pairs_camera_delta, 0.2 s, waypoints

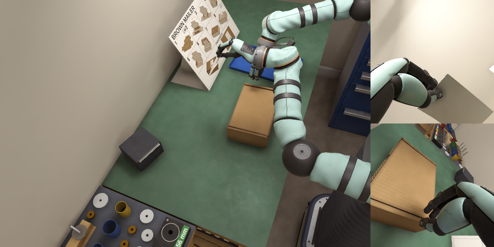R 286 -186 1171, 12 59 80, -69 63 -36, 8, tips 13 29 104, 18 50 105, 4 50 105. L 116 -218 946, -63 15 76, 66 61 43, 0, tips 14 -37 103, 18 -45 105, 5 -44 105. Base. Camera 996, -13 -58 -81

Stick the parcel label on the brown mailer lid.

R: position x=+0 y=+0 z=+0 grip=-1 thumb thumb_x=+0 thumb_y=+0 thumb_z=+0 index index_x=+0 index_y=+0 index_z=+0 middle middle_x=+0 middle_y=+0 middle_z=+0 | L: position x=+31 y=+6 z=+42 rotation rx=-0.6 ry=-0.7 rz=-1.0 grip=+1 thumb thumb_x=+3 thumb_y=-21 thumb_z=-11 index index_x=-2 index_y=+20 index_z=-11 middle middle_x=-1 middle_y=+12 middle_z=-8
